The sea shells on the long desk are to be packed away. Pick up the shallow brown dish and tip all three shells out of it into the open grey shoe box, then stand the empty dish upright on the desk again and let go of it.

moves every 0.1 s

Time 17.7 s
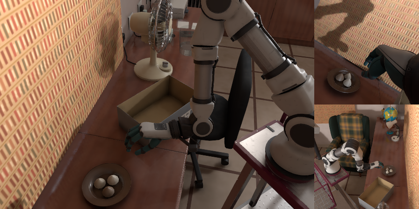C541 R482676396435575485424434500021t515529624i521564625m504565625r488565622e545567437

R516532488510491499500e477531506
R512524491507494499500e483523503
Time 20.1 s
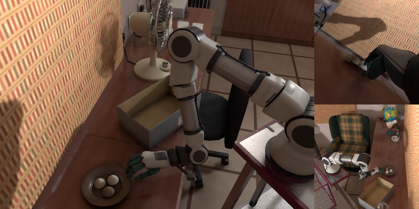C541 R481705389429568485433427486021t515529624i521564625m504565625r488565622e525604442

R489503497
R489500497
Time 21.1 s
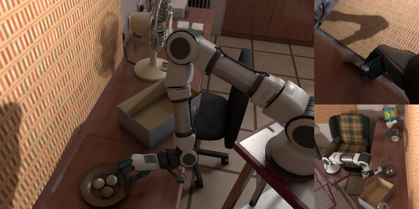C541 R473706387429569485433427486021t515529625i521564625m504565625r488565622e524604440

hold
Rt500501500i500496500m500495500r500494500
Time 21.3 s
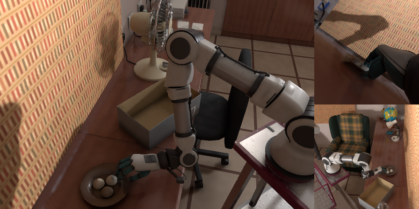C541 R473706387429569485433427486021t515529625i521564625m504565625r488565622e524604440

hold
Ri500495500m500495500r500494500
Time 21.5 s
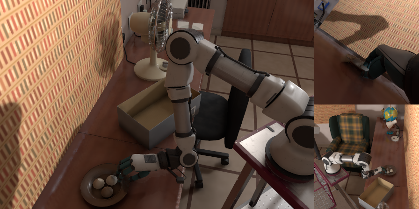C541 R473706387429569485433427486018t515529625i521562625m504561626r487561622e524604440

Ri500495500m500494500r500494500
Ri500495500m500495500r500494500
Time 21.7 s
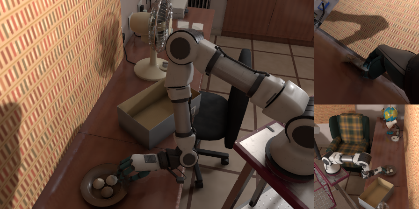C541 R473706387429569485433427486014t515529625i521558625m504557626r487557622e524604440

Ri500495500m500494500r500494500
Ri500495500m500494500r500495500
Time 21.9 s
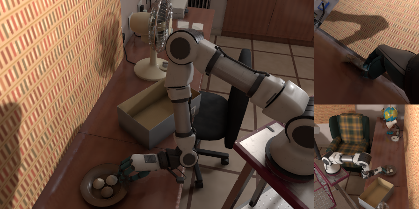C541 R473706387429569485433427486011t515529625i521555626m504554626r487553622e524604440

Ri500495500
Rt500507499i500498499m500499499r500497499
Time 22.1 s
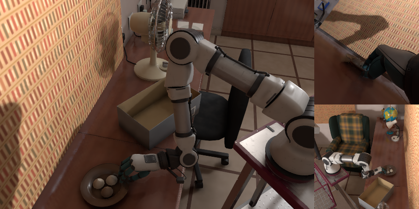C541 R473706387429569485433427486007t515529625i521552626m504551626r487551622e524604440

Rt501519494i499493496m500498497
Rt503531488i499487493m501494496r500498500
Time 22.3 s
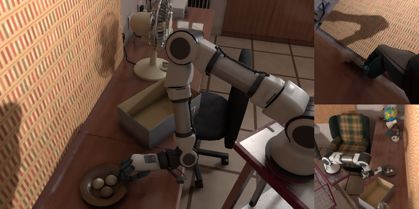C541 R473706387429569485433427486002t515534624i521550624m504551624r487551622e524604440

Rt505536482i499483491m501491495r501494497
R501498500500500501500t504533483m501491495r502492496
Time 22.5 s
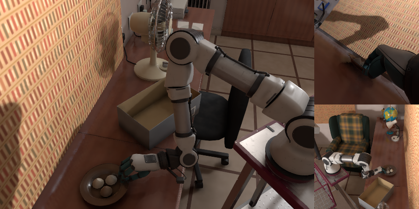C541 R473706387428568485433427486000t516536623i520550624m505551624r487551622e524604440

R501497500499500502500t504534483i498482491m500489495r502491496
R501495500499500504500r501493496
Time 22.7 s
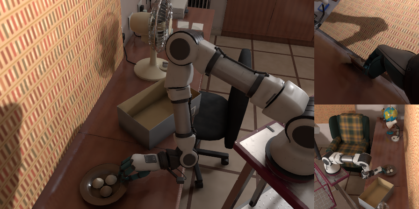C541 R473705387427567485435425486000t515536623i520550624m504550624r488550622e523605440

R500492500499500506500i499481490
R499488500498500508500
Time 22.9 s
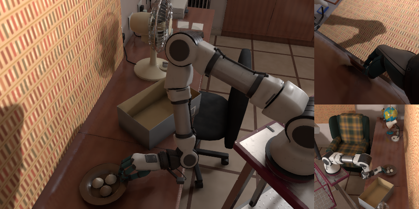C541 R472704387425564484438423486000t515536623i521549624m503549624r487549621e523606440

R499485500497501510500
R498483499498500512500r501497499
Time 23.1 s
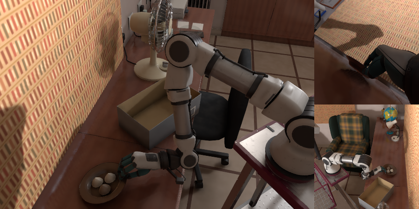C541 R472701387419557483445418489000t516537623i521550624m503549624r487548620e523608441

R498483498499500512500
R498480498500499512500
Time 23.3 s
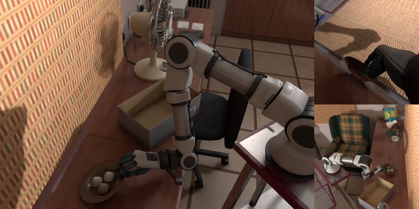C541 R471697386415550483452413489000t516538623i521551625m502549625r488549621e523610441

R499478499503497511500t503531485i498479489m503491494r501496498e502499503
R500475500506496511500e509496511
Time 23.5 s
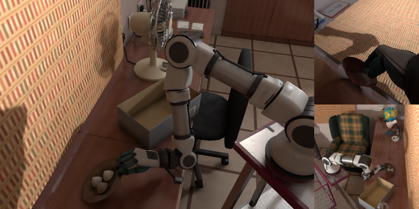C541 R470693386412544482458410485000t517539622i521552625m506550625r488549621e523609442

R502472500507496511500t502529485i498476487m501490493e510491511
R503467500506496511500e512487511
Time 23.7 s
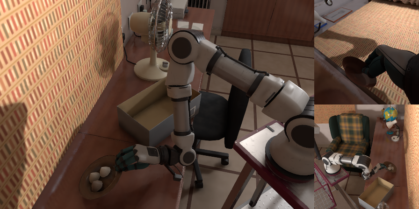C541 R470687386409538482466408479000t518539622i521552625m508550625r488549621e526607444

R503463500504497510500e515486514
R503462501502498509500e515484512
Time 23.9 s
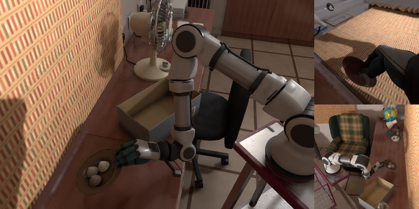C541 R470679386407533481472407476000t518539622i521552625m508550625r488549621e529604447

R503464500500499508500e511483505
R502471499499499506500t500528486m497489493e508487503
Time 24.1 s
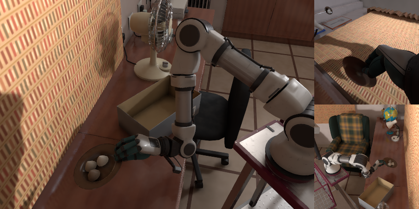C541 R471672386406528481476406476000t518539622i521552625m508550625r488548621e531599448

R502479500499500504500e508494506
R502487500499500503500e506499507
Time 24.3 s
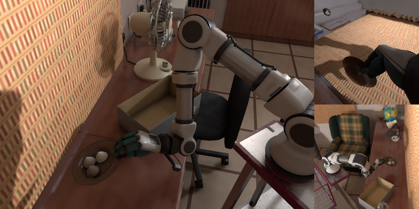C541 R471669386406527481478405476000t517539622i521552625m505550625r488549621e533597449

hold
R501497500
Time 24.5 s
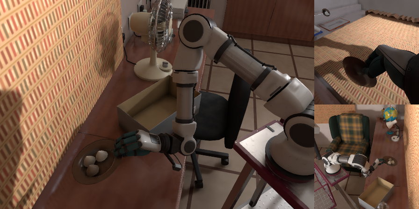C541 R471668386405526480479405477000t517539622i521552625m505550625r488549621e534597450

R501498500500500501500
hold
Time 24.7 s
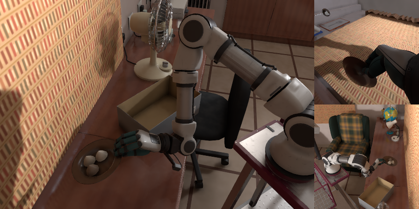C541 R471669386405526480479405476000t517539622i521552625m505550625r488549621e534597450

R503498501
R506497505
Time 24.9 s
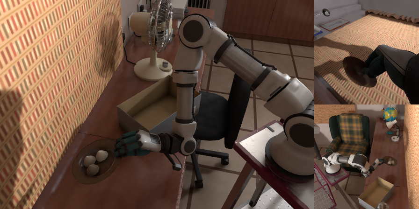C541 R471669387405526480479405476000t517539622i521552625m505550625r488549621e534597450

R511496511500501501500
R517495517500502501500t499528487i498475486e518501520
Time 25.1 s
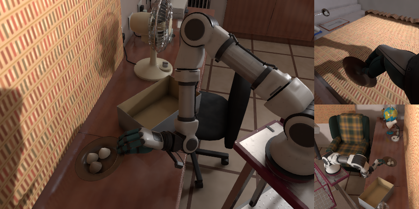C541 R474668390405526481479405476000t517539622i521552625m505550625r488549621e535597451

R524495523501503500500e528502529
R530495531501504499500e531496528
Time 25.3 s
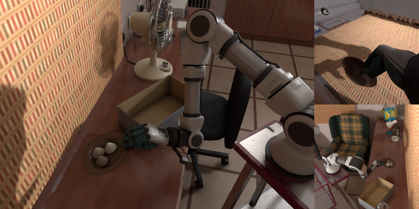C541 R477668393405526483478405476000t517539623i521552625m505550625r488549621e541597457

R534494535501504499500e538494530
R536493537500504500500e545495532
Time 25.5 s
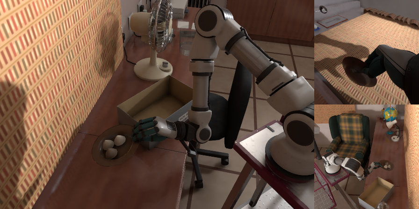C541 R486667402405528487476406476000t517539623i521552625m505550625r488549621e548595463

R537493538500504500500e544492527
R537493538501504500500e541487519
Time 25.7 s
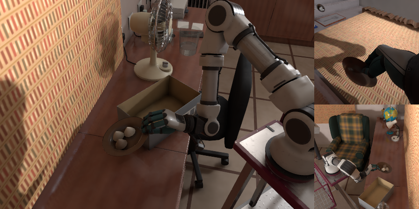C541 R493666410405529490474406477000t517539623i521552625m505550625r488549621e558594468

R536493537501504499500
R537493539501505499500
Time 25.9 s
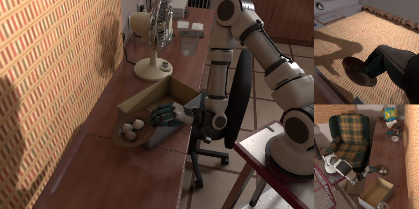C541 R501665418405530493472407477000t517539623i521552625m505550625r488549621e566590471

R537493539501505500500e541485511
R536494538501504500500e553489515
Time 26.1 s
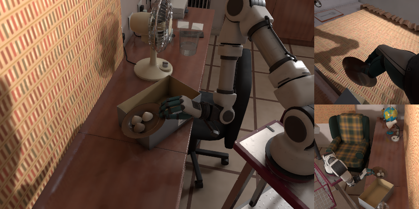C541 R508664426405530497471407477000t517539623i521552625m505550625r488549621e574587473

R537494538500504499500e555488512
R537493538500504499500e546485505
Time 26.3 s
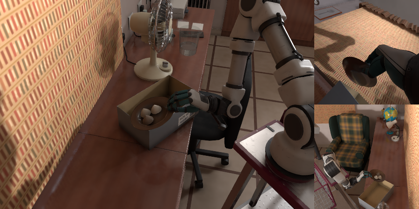C541 R516663434405532499469407478000t517539623i521552625m505550625r488549621e586584476

R536493537501504500500t499527487e538483499
R536493538501504500500
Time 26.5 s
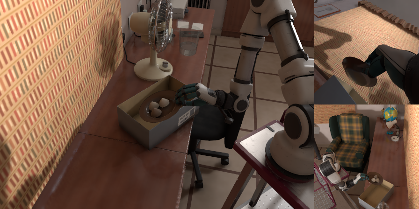C541 R523662442405532502468408478000t517538623i521552625m505550625r488549621e594581476

R535494537501505499500
R535494537501505499500
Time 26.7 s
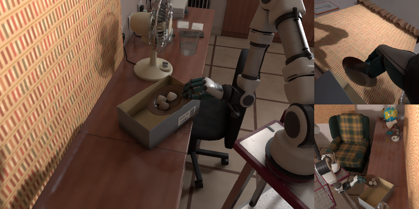C541 R531661450406534506466408479000t517538623i521552625m505550625r488549621e601577475

R531494534501504497500
R525494529500503495500
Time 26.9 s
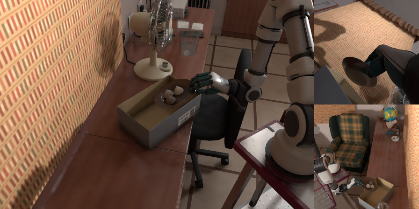C541 R537660457407536508463410479000t517538623i521552625m505550625r488549621e606573473

R514494522500502492500
R506494516499502489500
